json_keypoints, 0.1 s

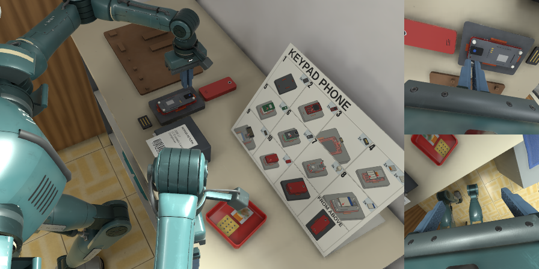R 375 -182 219, 0 0 -100, 0 -100 0, 110. L 471 337 64, -1 0 -100, -96 -28 1, 5. Base. Camera 348 -430 841, 13 58 -80, 98 -21 0
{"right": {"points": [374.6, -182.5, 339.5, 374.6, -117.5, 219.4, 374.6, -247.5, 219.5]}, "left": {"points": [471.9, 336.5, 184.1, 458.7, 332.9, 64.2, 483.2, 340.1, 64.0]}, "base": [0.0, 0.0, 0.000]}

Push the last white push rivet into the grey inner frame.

{"right": {"points": [374.3, -182.3, 339.6, 374.4, -117.3, 219.6, 374.4, -247.3, 219.6]}, "left": {"points": [474.0, 335.9, 175.1, 464.0, 333.0, 55.1, 483.6, 338.8, 55.1]}}
